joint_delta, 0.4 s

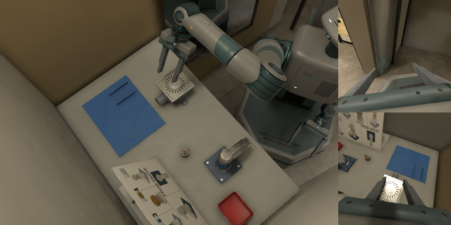R joints 132 -8 70 116 71 96 -99, 375 -556 1016, 48 -14 -87, -27 -96 0, 60. L joints -45 24 -38 120 -74 -32 -89, 233 110 350, 84 -22 -50, -11 -97 23, 128. Torso joints 400. Base. Camera 900 -233 2150, -31 -21 -93, -39 92 -7

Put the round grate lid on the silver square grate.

R516504495477515508517500 L500500500500501500499500 B500500500
